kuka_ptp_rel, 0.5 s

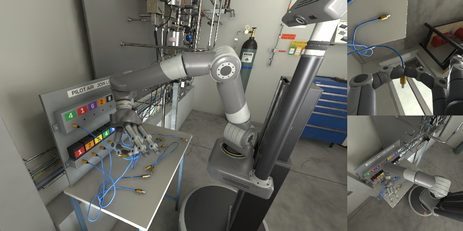R joints -60 26 -40 92 -93 -108 47, 415 406 957, -45 46 -77, -88 -7 47, 0, tips 0 -15 158, 30 107 171, 0 6 161, -30 106 171. Torso joints 560. Camera 97 750 1353, 36 -82 -45, -90 -43 6

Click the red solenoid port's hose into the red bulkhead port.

PTP_REL {A1 3.66, A2 -4.18, A3 -1.31, A4 5.36, A5 6.06, A6 7.10, A7 15.45}
